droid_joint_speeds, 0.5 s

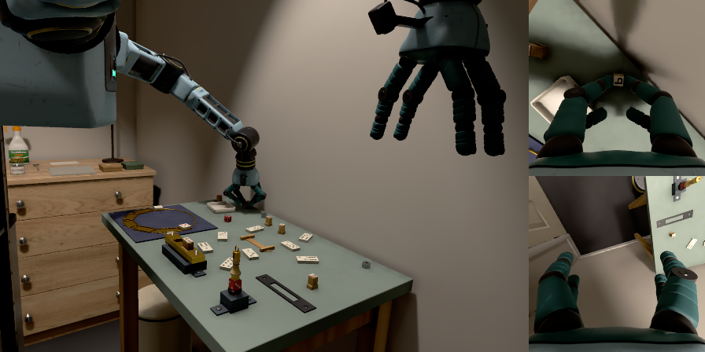R joints 103 70 -89 99 -83 102 120, 462 -359 320, 0 0 -100, 0 100 0, 112, tips 19 -66 131, 19 66 131, -19 66 131, -19 -66 131. L joints 82 56 -119 85 -111 56 13, 500 398 21, 14 24 -96, 87 -49 0, 8, tips 19 14 132, 19 -10 132, -19 -20 109, -19 20 109. Torso joints 759. Base. Camera 148 -677 343, 35 92 -20, 94 -34 6

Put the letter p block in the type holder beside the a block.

[0.00, 0.00, 0.00, 0.00, 0.00, 0.00, 0.00, 0.00, 0.000, 0.000, 0.000, 0.000, 0.000, 0.000, 0.000, 0.000, 0.000, 0.000, 0.000, 0.000, 0.15, 0.12, 0.03, 0.23, 0.00, 0.19, 0.07, 1.00, 0.000, 0.000, 0.000, 0.000, 0.000, 0.000, 0.000, 0.000, 0.000, 0.000, 0.000, 0.000, 0.000, 0.000, 0.000, 0.000]
